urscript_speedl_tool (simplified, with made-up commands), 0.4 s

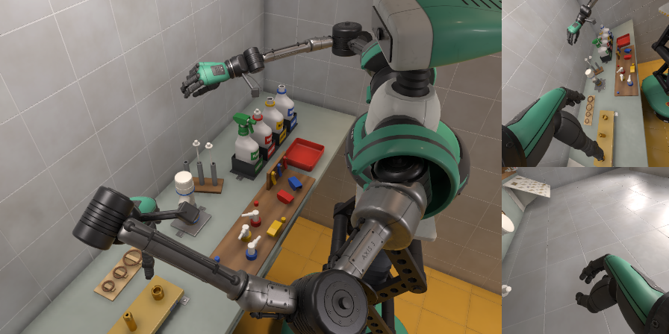R -198 641 1057, -72 67 16, -60 -50 -62, 25, tips 15 27 124, 23 67 126, 7 67 125, -10 40 66, -21 39 60. L -187 564 420, 0 100 -1, 11 0 -99, 96, tips 15 12 123, 21 -106 124, 4 -106 125, -13 -107 122, -28 -104 102. Base. Camera 1823, -1 67 74, 100 2 0

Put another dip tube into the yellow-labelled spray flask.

right: speedl(in_tool([0.089, 0.020, 0.020, 0.23, 0.79, 0.80]), a=5)
right: rq_move(190)
right: set_thumb([0.000, 0.000, 0.000])
right: set_index([0.000, 0.000, 0.000])
right: set_middle([0.000, 0.000, 0.000])
right: set_ring([0.000, 0.000, 0.000])
right: set_little([0.000, 0.000, 0.000])
left: speedl(in_tool([0.000, 0.000, 0.000, 0.00, 0.00, 0.00]), a=5)
left: rq_move(0)
left: set_thumb([0.000, 0.000, 0.000])
left: set_index([0.000, 0.000, 0.000])
left: set_middle([0.000, 0.000, 0.000])
left: set_ring([0.000, 0.000, 0.000])
left: set_little([0.000, 0.000, 0.000])
set_base([0.000, 0.000, 0.000])
